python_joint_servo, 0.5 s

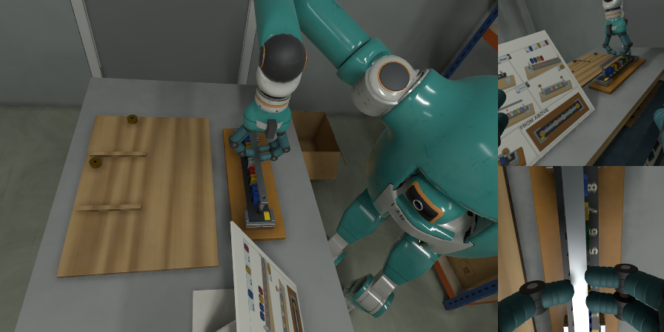R joints 91 115 -51 136 -67 85 86, 339 -335 941, 1 0 -100, -79 62 -1, 8, tips 0 -14 129, 12 11 130, -12 11 131. L joints 47 50 22 123 -63 77 -132, 419 159 1069, 15 -97 -20, -96 -9 -28, 126, tips 0 75 145, 12 -74 147, -12 -74 147. Torso joints 380. Base. Camera 709 -100 1439, -52 -35 -78, -69 70 15
right.servo_j([1.583, 2.007, -0.889, 2.374, -1.176, 1.491, 1.504])
right.gripper.move(0.008)
right.move_thumb(0.000, -0.014, 0.129)
right.move_index(0.012, 0.011, 0.130)
right.move_middle(-0.012, 0.011, 0.131)
left.servo_j([0.818, 0.870, 0.391, 2.155, -1.107, 1.349, -2.310])
left.gripper.move(0.126)
left.move_thumb(0.000, 0.075, 0.145)
left.move_index(0.012, -0.074, 0.147)
left.move_middle(-0.012, -0.074, 0.147)
torso.move(0.380)
base.move(0.000, 0.000, 0.000)

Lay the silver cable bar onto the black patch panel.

right.servo_j([1.572, 2.002, -0.896, 2.381, -1.191, 1.477, 1.511])
right.gripper.move(0.000)
right.move_thumb(0.000, -0.010, 0.127)
right.move_index(0.012, 0.008, 0.128)
right.move_middle(-0.012, 0.008, 0.129)
